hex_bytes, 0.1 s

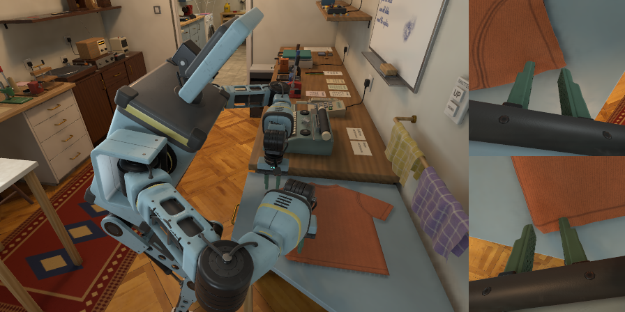R 149 677 528, 1 100 0, 98 -1 -19, 30. L 121 678 816, 0 100 0, -98 0 20, 30. Base. Camera 1459, -2 55 84, 100 4 0

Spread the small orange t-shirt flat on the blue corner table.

8067F381C800800800BB0806800817800800800BA3800800800
